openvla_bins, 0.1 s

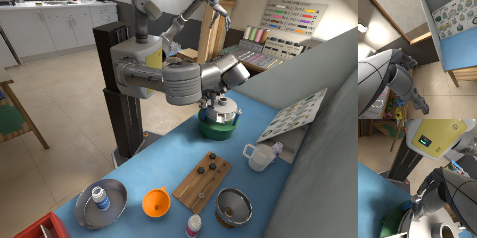R 138 -70 869, -7 76 64, -74 -48 48, 14, tips 16 30 122, 18 72 124, 7 47 80, -11 43 71. L 290 -662 1222, -7 76 65, -95 -25 19, 104, tips 9 10 133, 25 -112 135, 7 -113 135, -11 -113 131. Base. Camera 1464, 7 -76 -65

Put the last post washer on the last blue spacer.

129 120 121 128 128 128 33 128 128 128 128 128 128 128 128 128 128 128 128 128 128 128 128 128 128 255 128 128 128 128 128 128 128 128 128 128 128 128 128 128 128
